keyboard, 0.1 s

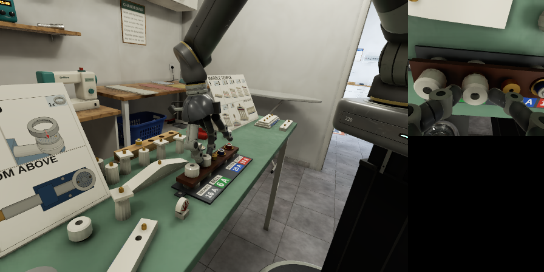R 19 264 567, 18 98 -9, 49 -1 87, 35, tips 0 -31 176, 30 126 156, 0 27 177, -30 126 156. Base. Camera 340, 2 34 94, 100 -7 0

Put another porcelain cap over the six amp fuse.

> f1 e12 x15
